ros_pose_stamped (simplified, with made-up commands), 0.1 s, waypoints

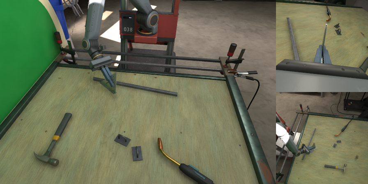R 651 -140 94, 57 58 -59, 77 -62 13, 4. Camera 1440 112 793, -73 -10 -68, -14 99 0
pose: {position: {x: 0.6507, y: -0.1403, z: 0.0939}, orientation: {x: -0.791, y: -0.409, z: -0.432, w: 0.144}}
gripper: {position: 0.0037}

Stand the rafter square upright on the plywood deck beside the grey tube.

pose: {position: {x: 0.6877, y: -0.0740, z: 0.0942}, orientation: {x: -0.771, y: -0.442, z: -0.428, w: 0.163}}
gripper: {position: 0.0000}
